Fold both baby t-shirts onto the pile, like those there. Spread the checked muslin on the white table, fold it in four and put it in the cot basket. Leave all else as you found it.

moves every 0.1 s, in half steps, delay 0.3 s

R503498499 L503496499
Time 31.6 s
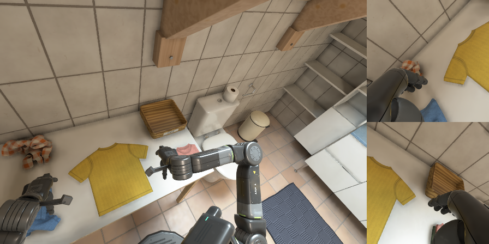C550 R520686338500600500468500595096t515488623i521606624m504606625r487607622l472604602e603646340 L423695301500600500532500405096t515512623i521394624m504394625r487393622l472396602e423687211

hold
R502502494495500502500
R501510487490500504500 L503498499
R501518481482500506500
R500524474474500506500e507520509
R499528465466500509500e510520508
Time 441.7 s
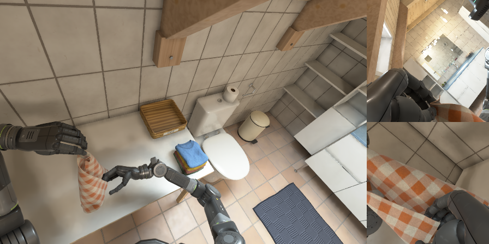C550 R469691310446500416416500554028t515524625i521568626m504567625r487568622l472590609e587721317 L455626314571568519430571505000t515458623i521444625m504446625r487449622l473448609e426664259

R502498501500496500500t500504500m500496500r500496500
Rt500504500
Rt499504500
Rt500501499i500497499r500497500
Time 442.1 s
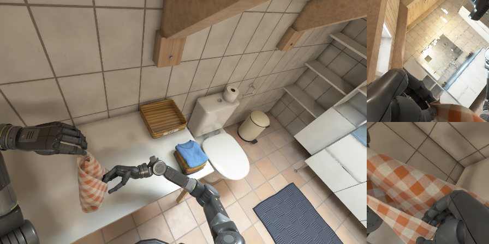C550 R469691310449499414414500551017t516529625i521560626m504561625r487562622l472590609e585721317 L455626314571568519430571505000t515458623i521444625m504446625r487449622l473448609e426664259

Rt500505498i500494498m500497499r500492500
R501498498t500503500i500499500m500498500r500498500l500496500
Rt500503500i500499500m500499500r500496500l500490500
Rt500506498i500498499m500499499l500486500
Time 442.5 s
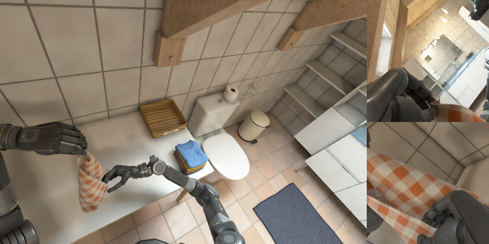C550 R470691310449499414414500551010t515533624i521557625m504559625r487559622l472590609e585721317 L455626314571568519430571505000t515458623i521444625m504446625r487449622l473448609e426664259

Rt500499500i500501500m500501500r500502500l501500500
Rt500499500i499500500m500499500r500500499l500499500
Rt500503500i500498500m500499500r500497500l500495500
Rt501509497i500494498m500497499l500486500
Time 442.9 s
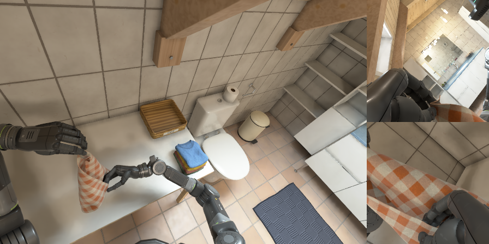C550 R469691310449500414414500551002t515538623i521554624m504557624r487554622l472578609e585721317 L455626314571568519430571505000t515458623i521444625m504446625r487449622l473448609e426664259

Rt500498501i500500501m500499500r500498500l501500500
Rt499500502i500497501m500496501r500495500l500499500
Rt499495502i500502501r500495500l500496499
Rm500496500l500497500
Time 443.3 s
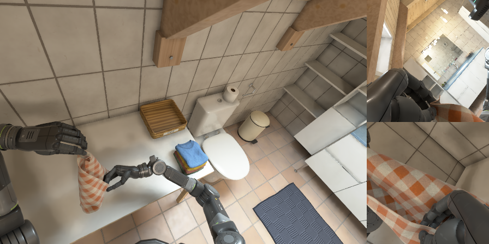C550 R469691310449500414414500551000t516539623i521554625m504555624r487552622l472572610e585721317 L455626314571568519430571505000t515458623i521444625m504446625r487449622l473448609e426664259

Rm500494500l500495500
Rl500495500
Rt501504499i500498500m500500499l500493500
Rt501510498i500494499m500500499l500490500
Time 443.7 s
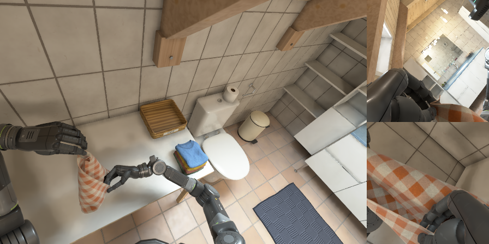C550 R469691310449499414414500551003t515535625i521555626m504552625r487547622l472571609e585721317 L455626314571568519430571505000t515458623i521444625m504446625r487449622l473448609e426664259

Rt501514496i499492498m500500499l500486500
Rt501513496i499493497m500498499l501486500
Rt501513496i499492497m500497499
hold
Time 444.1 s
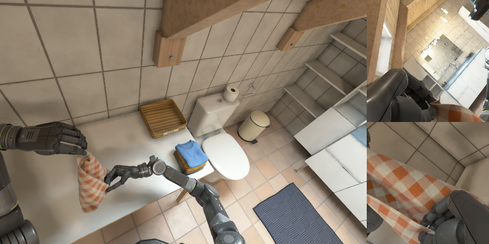C550 R469691310449499414414500551000t515539624i521553626m504549625r487547622l472561610e585721317 L455626314571568519430571505000t515458623i521444625m504446625r487449622l473448609e426664259

hold
Rm501496499
Rm501496498
Rt501513495
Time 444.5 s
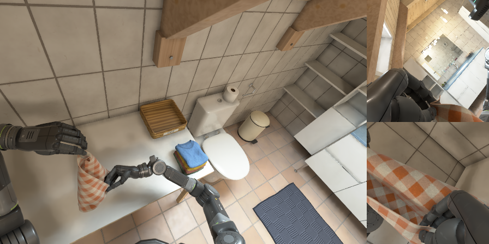C550 R469691310449500414414500551000t515540624i521554626m503549625r487547622l473549610e585721317 L455626314571568519430571505000t515458623i521444625m504446625r487449622l473448609e426664259

Ri499491497
hold
hold
hold
hold
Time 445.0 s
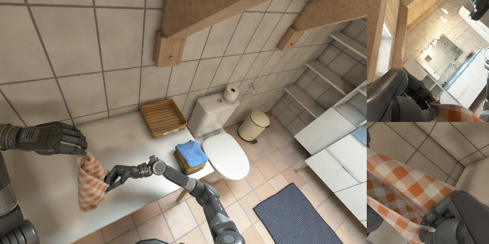C550 R469691310449500414414500551000t515540624i521554626m504549625r487547622l473549610e585721317 L455626314571568519430571505000t515458623i521444625m504446625r487449622l473448609e426664259

hold
hold
hold
hold
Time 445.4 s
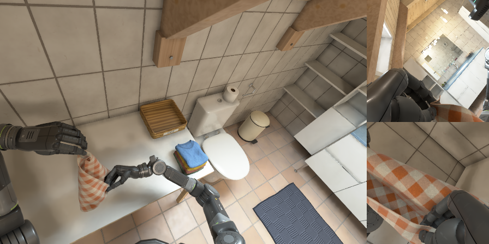C550 R469691310449500414414500551000t515540624i521554626m504549625r487547622l473549610e585721317 L455626314571568519430571505000t515458623i521444625m504446625r487449622l473448609e426664259

hold
hold
hold
hold
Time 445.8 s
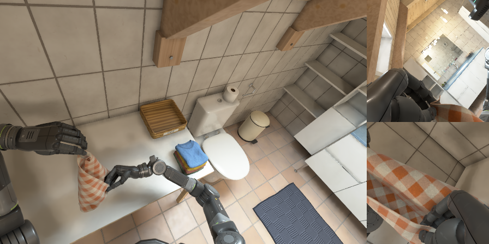C550 R469691310449500414414500551000t515540624i521554626m504549625r487547622l473549610e585721317 L455626314571568519430571505000t515458623i521444625m504446625r487449622l473448609e426664259

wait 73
R511496505505500498500 L503500499497496501500
R521496511510502496500 L503502499497490501500
R529494514513504495500 L504502500497488501500
R530494517516506494500 L505502498496486500500
R530492517516506494500 L505504498495484502500
R531492519516504494500 L503506499495482502500
R533490518518504493500 L503506499495482502500
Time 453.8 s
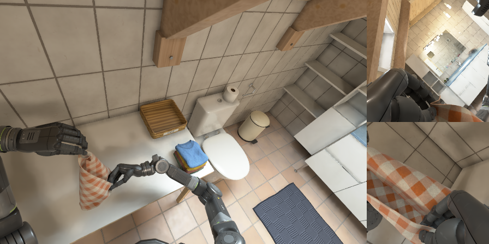C550 R473691313448507415415499552000t515540624i521554626m504549625r487547622l473549610e590717320 L456627314569569522429571499000t515458623i521444625m504446625r487449622l473448609e424666258

R536490522519506491500 L504508500493482501500
R538490523519506491500 L504510500493480501500
R538488523521506491500 L504508500495478502500
R538486523521506491500 L504510500495478502500
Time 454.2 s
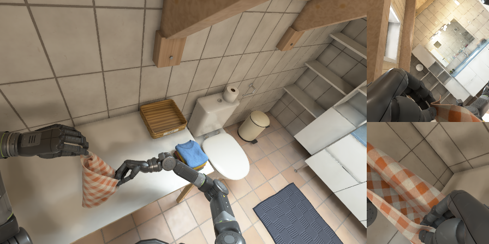C550 R480690317445521419417497555000t515540624i521554626m504549625r487547622l473549610e597712322 L456629314564571527429569487000t515458623i521444625m504446625r487449622l473448609e421670254

R538486523522508490500 L505512498493478501500
R538484523524508490500 L505514498492476503500
R538484523524506490500 L505514498492476503500
R536484522524506489500 L504514500493476501500
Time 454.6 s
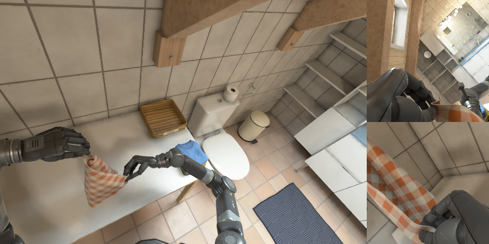C550 R487689322444534425419494558000t515540624i521554626m504549625r487547622l473549610e603707324 L457631315560573533431568475000t515458623i521444625m504446625r487449622l473448609e419673251

R536482524524508489500 L504516500493474501500
R536482524524508489500 L504516500492474503500
R536480522524508489500 L505518498492474503500
R535480521526508489500 L505520498492476503500
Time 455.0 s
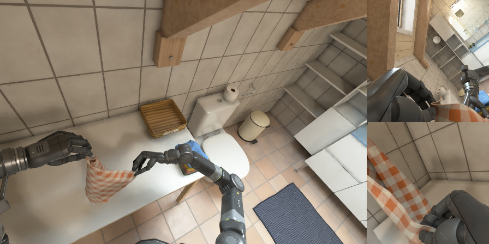C550 R494687328443550435421490561000t515540624i521554626m504549625r487547622l473549610e610700325 L457635316552576538435564459000t515458623i521444625m504446625r487449622l473448609e416676246

R533480520526508489500 L505522498490474502500
R531478519526508489500 L504522500490474502500
R529478519524508489500 L504522500492474503500e486496472
R527476518524508489500 L507522499492474503500
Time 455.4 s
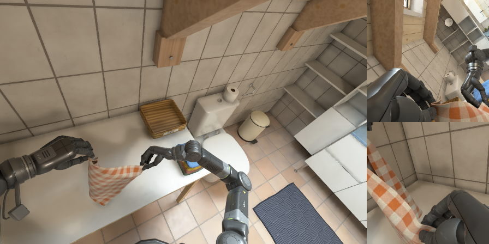C550 R503684334444567451425484564000t515540624i521554626m504549625r487547622l473549610e617691326 L458640316542580543444560442000t515458623i521444625m504446625r487449622l473448609e412678239

R525478517524508489500 L507522499492474503500
R523478516526508489500 L506522500492474503500
R522478516526508489500 L506524500492476503500
R520476515524508489500 L505524498492476503500
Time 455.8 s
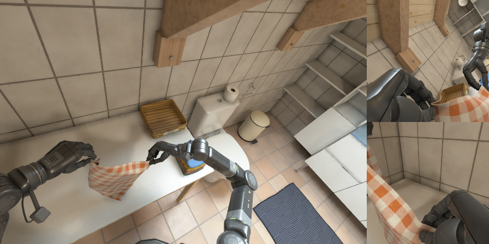C550 R508680338447577465427479565000t515540624i521554626m504549625r487547622l473549610e619687326 L458644316533583544454555430000t515458623i521444625m504446625r487449622l473448609e410678235

R517476511522508490500 L505524498493476501500
R515476511524506490500 L504522500493476501500
R513478510524506490500 L506522500492476503500
R511478509522508490500 L506522500492476503500
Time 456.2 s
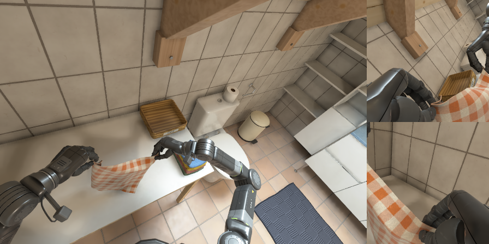C550 R513677343452586482429473565000t515540624i521554626m504548625r487547622l473549610e621682327 L459650317523587544466550420000t515458623i521444625m504446625r487449622l473448609e409677233

R510478506522508490500 L507522499492478503500
R507480505521506491500 L505522498492480503500
R505480504519506491500 L505520498495482502500
R503480503518506493500 L506520500495482502500
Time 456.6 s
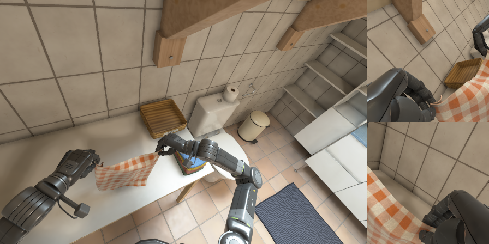C550 R516672346458591499430468564000t515540624i521554626m504548625r487547622l473549610e620679328 L460655317514589543481545413000t515458623i521444625m504446625r487449622l473448609e409676233

R503482503516506492500 L504518500495482502500
R502484501516504494500 L505516498495484502500
R502484501516504494500e493484506 L505516498495484502500
R500486500514504493500 L503514499495486502500
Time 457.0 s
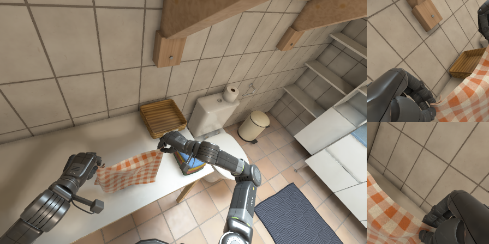C550 R517668349464592515431463562000t515540624i521554626m504548625r487547622l473549610e617675330 L461661318506592539494540408000t515458623i521444625m504446625r487449622l473448609e410675235

R500486500511504494500 L501510498497488503500
L501504498
L502500496500498500500
R499498497502500501500
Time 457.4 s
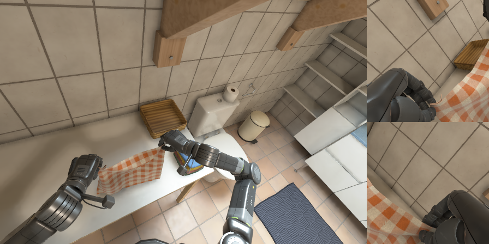C550 R518666350469592525431460560000t515540624i521554626m504548625r487547622l473549610e616673331 L461664318502593537503537407000t515458623i521444625m504446625r487449622l473448609e410674237

hold
hold
hold
hold
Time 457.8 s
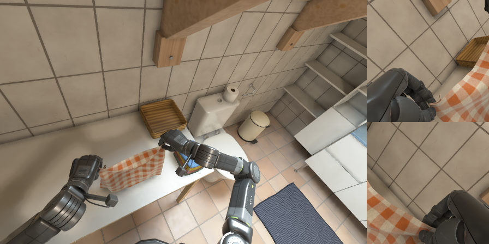C550 R518665350470591528431459560000t515540624i521554626m504548625r487547622l473549610e615673331 L461665318500593536505536407000t515458623i521444625m504446625r487449622l473448609e411674238

hold
L499500497
hold
hold
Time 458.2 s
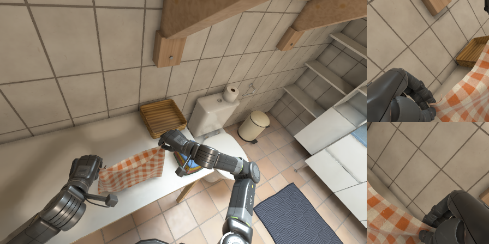C550 R517665350470591528431459560000t515540624i521554626m504548625r487547622l473549610e615673331 L461665318500593536505536407000t515458623i521444625m504446625r487449622l473448609e411674238

hold
hold
hold
hold
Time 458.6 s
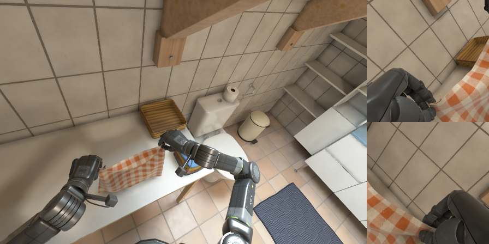C550 R517665350470591528431459560000t515540624i521554626m504548625r487547622l473549610e615673331 L461665318500593536505536407000t515458623i521444625m504446625r487449622l473448609e411674238

hold
hold
hold
hold
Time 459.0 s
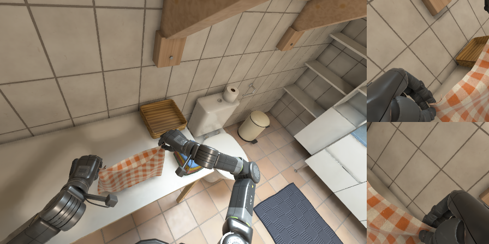C550 R517665350470591528431459560000t515540624i521554626m504548625r487547622l473549610e615673331 L461665318500593536505536407000t515458623i521444625m504446625r487449622l473448609e411674238

hold
hold
hold
hold
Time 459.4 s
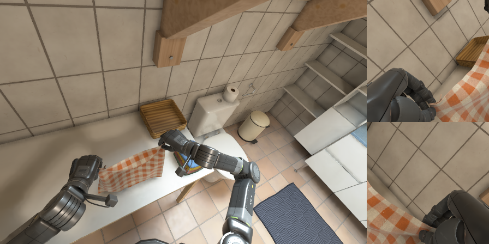C550 R517665350470591528431459560000t515540624i521554626m504548625r487547622l473549610e615673331 L461665318500593536505536407000t515458623i521444625m504446625r487449622l473448609e411674238

hold
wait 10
R495502496 L495502496
R492508494498502499500 L490508494
R487512495 L486512492499500502500
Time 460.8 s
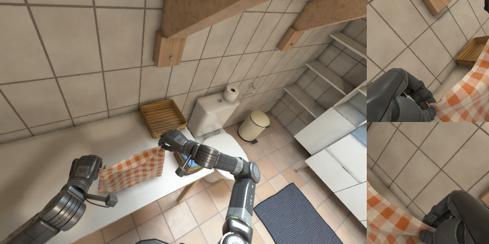C550 R517665350470591528431459560000t515540624i521554626m504548625r487547622l473549610e615673331 L461665318500593536505536407000t515458623i521444625m504446625r487449622l473448609e411674238

R484512496499502497500 L483512493
R483514495 L484514496
R484516497 L484516497
R485518500498502499500 L483518499499500502500
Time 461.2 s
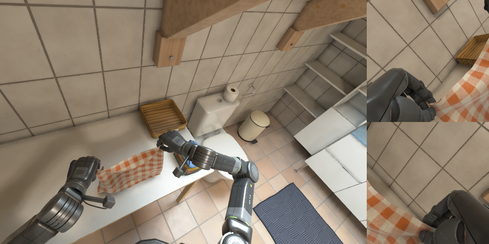C550 R516667349471592527431460561000t515540624i521554626m504548625r487547622l473549610e614673332 L459667317499593536505536407000t515458623i521444625m504446625r487449622l473448609e410676236

R484518502 L482518501
R483518504499502497500 L483520504501500503500
R484522506 L484522508499500502500
R485522511 L485524511
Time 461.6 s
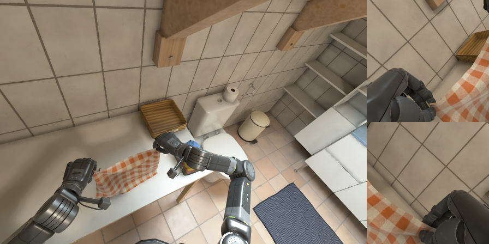C550 R512671349472592527432462562000t515540624i521554626m504548625r487547622l473549610e611675333 L455671317499594535504535407000t515458623i521444625m504446625r487449622l473448609e409678232

R482526516498502499500 L482526516499500502500
R481526520 L481528520499500502500
R477528523498502499500 L479528524497500501500
R478530527 L478530526
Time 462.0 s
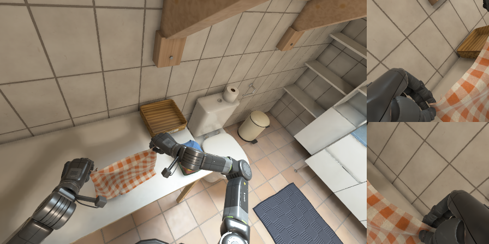C550 R509676352474593526432463563000t515540624i521554626m504548625r487547622l473549610e608677334 L452676319498594535504535406000t515458623i521444625m504446625r487449622l473448609e408681230

R479532530501502498500 L477530529499502502500
R479530530501504498500 L479532530498502504500
R479532530 L481534531
R481534531498502499500 L481534531499500502500e506508507
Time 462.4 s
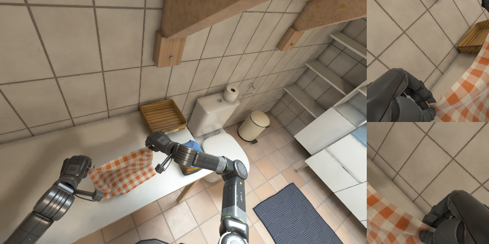C550 R503684358475593526432464564000t515540624i521554626m504548625r487547622l473549610e603681334 L446684326497594533503533406000t515458623i521444625m504446625r487449622l473448609e409685230

R482536533 L480534533499500502500
R482536533500502500500 L482536533499500502500
R482538533501504498500 L482540533499500502500
R482538533 L480540533
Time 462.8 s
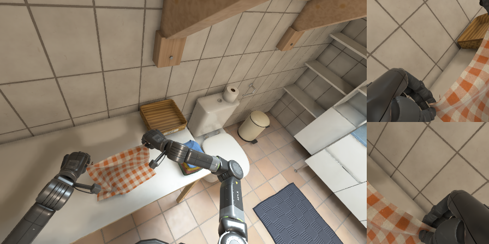C550 R499690364477594525433466566000t515540624i521554626m504548625r487547622l473549610e601684334 L442690332496595532502532405000t515458623i521444625m504446625r487449622l473448609e410687231

R479540535 L480538533499500502500
R479540535500502500500e483512499 L482538533498500504500
R481540535500504500500e480510500 L481540535
R482540533 L481542535501500503500
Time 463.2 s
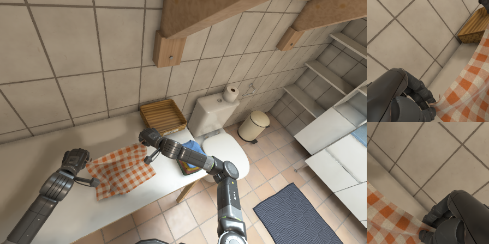C550 R495699372478594525434467567000t515540624i521554626m504548625r487547622l473549610e597687334 L438699339495595531502531405000t515458623i521444625m504446625r487449622l473448609e412689233

R482542533501502498500 L482542533501500503500t501497499
R480542533501502498500 L482542533
R480542533 L482542533499500502500
R482542533502504501500 L480542533499500502500
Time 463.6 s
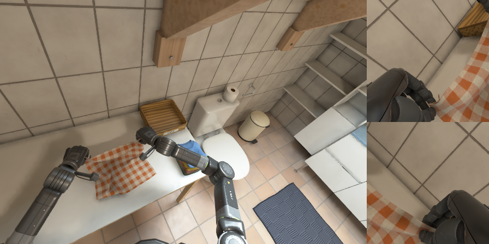C550 R491708379479594525435467568000t515540624i521554626m504548625r487547622l473549610e593690334 L434708347493595530501530405000t515458623i521444625m504446625r487449622l473448609e415692237

R482540533 L482540532498500504500
R482540532500502500500 L482540532
R483540530501502498500 L483540530501502503500
R484538528 L484540528501502503500
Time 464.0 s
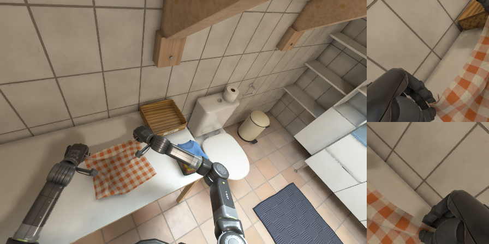C550 R487717387480595526436467569000t515540624i521554626m504548625r487547622l473549610e587693334 L429717354492595530500530404000t515458623i521444625m504446625r487449622l473448609e418695241

R482536527500502500500 L484536528t501496499i499503499m500501499
R484534528500504500500 L484534528501500503500t501498500m500501500
R485534526 L484534528501500503500
R485532524502502501500 L485532524
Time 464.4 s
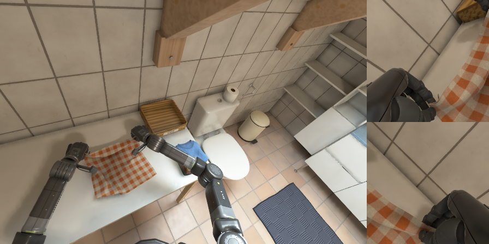C550 R483726393481595526436468570000t515540624i521554626m504548625r487547622l473549610e581696333 L426726361491595529499529404000t515458623i521444625m504446625r487449622l473448609e422696245

R486530522502502501500 L488528523501500503500t501497499r500501500
R490526520 L490524520
R491520516503502499500 L491522516500500504500l500501500
R492516514 L493518512
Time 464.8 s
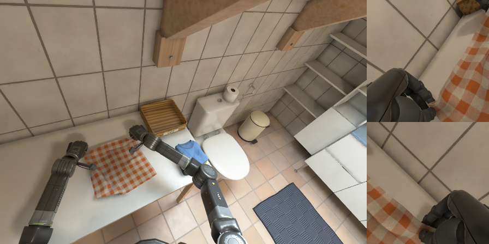C550 R480733399482595526437468571000t515540624i521554626m504548625r487547622l473549610e574698332 L422734367490595529498529404000t514458624i521444625m504447625r487449622l473448609e426697251

R491514511 L495516511
R494514510500502500500 L494514510
R495512507 L494512508501500503500
R497508507 L497508507
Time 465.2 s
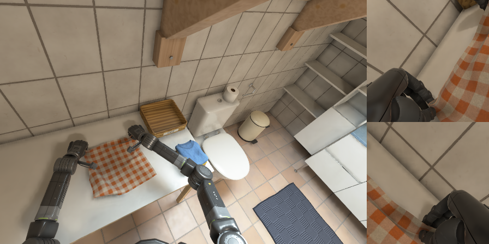C550 R477738403483595527438468572000t515540624i521554626m504548625r487547622l473549610e569698331 L420738370488595529497529404000t514458623i521444625m504447625r487450622l473448609e430697255

R498506506502502501500 L497506503
R497502501 L499502502
hold
hold
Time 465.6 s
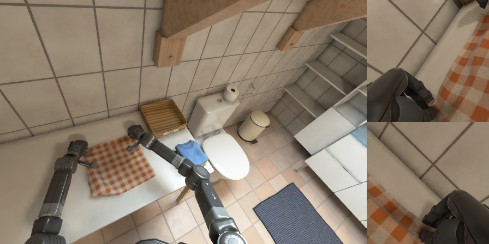C550 R476741405483595527438468572000t515540624i521554626m504548625r487547622l473549610e566698330 L419741373487595529497529404000t514458623i521444625m504447625r487450622l473449609e433697258

hold
R506490492 L506488492500498500500
R508480486e518492508 L509478484501496498500
R512472481 L511472479501494498500e476496479
R512468477499502502500 L512470477501494498500e476496479
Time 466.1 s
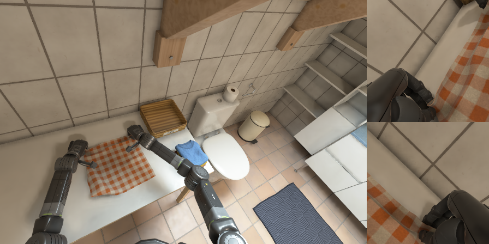C550 R476741405483594528439468572000t515541624i521554626m504548625r487547622l473549610e565699330 L419742373487595529497529404000t514458623i521444625m504447625r487450622l473449609e434697258

R513468473 L515466476502494496500
R516466472497502501500 L516466472500494494500
R516460472 L515460469502492496500
R518458468499502502500 L518456467502492496500
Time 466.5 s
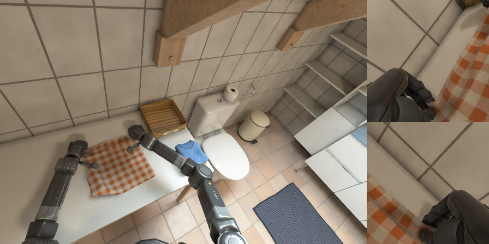C550 R478736401482594528440467573000t515541624i521554626m504548625r487547622l473549610e572698332 L421736369487595530501530405000t514458623i521444625m504447625r487450622l473449609e428697253

R521456465 L521452465502492494500
R523454462501502503500 L523448462502492494500t501495499i500504499
R525450461 L523446460503490497500t502494498i500505499m500501499
R526448459499502502500 L526444459503490497500t502493497i500506498
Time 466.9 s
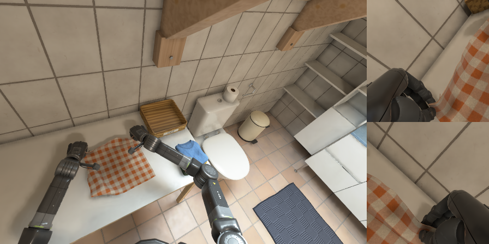C550 R481729397482594528441467574000t515541624i521554626m504548625r487547622l473549610e577697332 L424729364488595530507531405000t514458623i521444625m504447625r487450622l473449609e424698248

R527446457499502502500 L529442458502490494500t502491497i500507498m500502499
R528446455501502503500 L529438456502492494500t502490496
R529446456501502503500 L529438456504490495500
R529448456499502502500 L528438455504490495500e485484489
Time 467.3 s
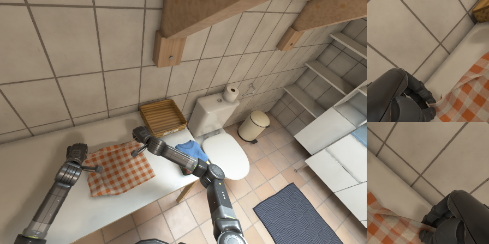C550 R487718388481594528443466575000t515541624i521554626m504548625r487547622l473549610e586696333 L430717355489594532515533407000t514458623i521444625m504448624r487450622l473449609e420698242

R529448456499502502500e529480503 L529440456504490495500
R529450458501502503500 L529440458504490495500
R528452455501502503500 L529440458504490495500
R528454455500502504500 L529442456504490495500
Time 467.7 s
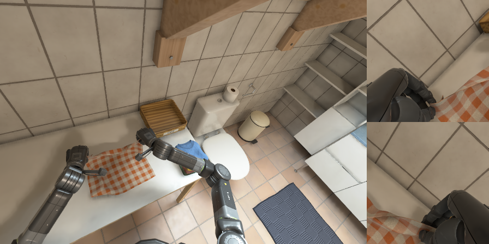C550 R492709380479593529444464575000t515541624i521554626m504548625r487547622l473549610e591694333 L435706347490594534522535409000t514457623i521444626m504448624r487450622l473449609e417696239

R529454458 L530444459504492495500
R528456460501502503500 L530444460504492495500
R525458461501502503500 L529444462505490498500
R524460464501502503500 L526448463505490498500t502492498
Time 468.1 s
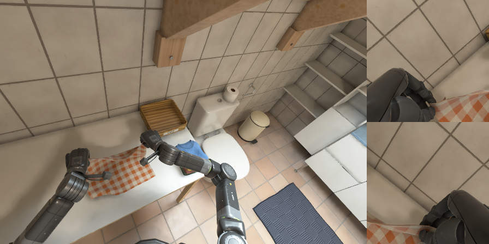C550 R499698370477592530447462576000t515541624i521554626m504548625r487547622l473549610e598690333 L442693337490593537531538413000t514457623i521444626m504448624r487450622l473449609e416693238

R522462468501502503500 L522450468504492495500t502493498i499506498
R519464471501502503500 L521450472504492495500t502495498
R515466474501502503500 L519454475504492495500t501496498i499506498m500501500r500501500l500501500
R515470476e507482503 L516456478503492497500t501498499i500505498e501474518
